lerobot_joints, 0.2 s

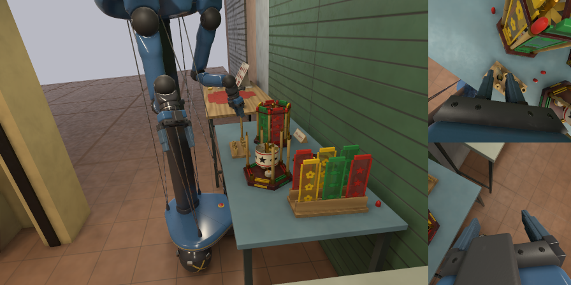R joints 31 -6 129 0 -92 -24, 424 -427 1097, 44 -27 -85, -18 -96 22, 94. L joints -14 -38 132 -18 -91 -95, 221 251 970, 10 29 -95, 95 -32 0, 28. Torso joints 845. Base. Camera 1017 -905 1447, -60 68 -42, 77 63 -9
{"right_j1.pos": 31.5, "right_j2.pos": -5.6, "right_j3.pos": 129.0, "right_j4.pos": -0.1, "right_j5.pos": -91.9, "right_j6.pos": -24.3, "right_grip.pos": 100, "left_j1.pos": -13.8, "left_j2.pos": -38.5, "left_j3.pos": 131.6, "left_j4.pos": -17.8, "left_j5.pos": -91.5, "left_j6.pos": -95.3, "left_grip.pos": 30, "t1.pos": 845.0, "forward.pos": 0.0, "left.pos": 0.0, "turn_left.pos": 0.0}

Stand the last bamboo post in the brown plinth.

{"right_j1.pos": 31.5, "right_j2.pos": -5.6, "right_j3.pos": 128.9, "right_j4.pos": -0.1, "right_j5.pos": -91.9, "right_j6.pos": -24.3, "right_grip.pos": 100, "left_j1.pos": -11.5, "left_j2.pos": -38.2, "left_j3.pos": 128.7, "left_j4.pos": -17.7, "left_j5.pos": -88.1, "left_j6.pos": -96.7, "left_grip.pos": 30, "t1.pos": 845.0, "forward.pos": -0.2, "left.pos": 0.0, "turn_left.pos": 0.0}
